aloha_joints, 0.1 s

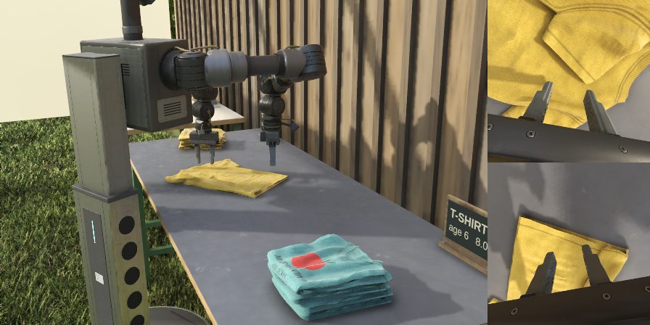R joints 92 34 -115 113 -69 -6 36, 450 -243 98, -3 -1 -100, -75 -66 3, 39. L joints 89 5 -120 110 -61 -10 41, 397 68 56, -1 0 -100, -47 88 0, 46. Torso joints 791. Base. Camera -1005 -1460 673, 70 65 -29, 68 -74 -3
[1.556, 0.085, -2.100, 1.923, -1.070, -0.182, 0.711, 0.42, 1.605, 0.586, -2.000, 1.968, -1.197, -0.100, 0.626, 0.35, 0.791, 0.000, 0.000, 0.000]

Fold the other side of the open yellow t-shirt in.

[1.587, 0.121, -2.065, 1.887, -1.091, -0.124, 0.822, 0.42, 1.605, 0.572, -2.002, 1.928, -1.190, -0.080, 0.664, 0.38, 0.791, 0.000, 0.000, 0.000]
